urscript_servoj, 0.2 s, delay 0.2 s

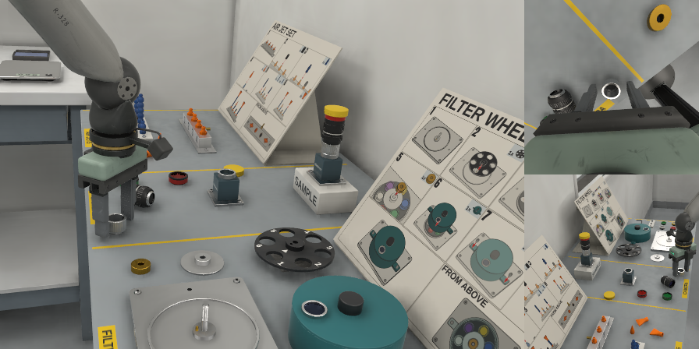R joints 14 30 29 116 -22 39 -111, 484 74 880, 0 0 -100, -66 -76 0, 55. Torso joints 496. Camera 431 -694 1292, 33 86 -39, 94 -32 9
servoj([0.2499, 0.5179, 0.5010, 2.0315, -0.3797, 0.6845, -1.9325])
rq_move(127)
set_torso([0.496])

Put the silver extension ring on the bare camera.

servoj([0.2507, 0.5178, 0.5006, 2.0322, -0.3801, 0.6836, -1.9331])
rq_move(220)
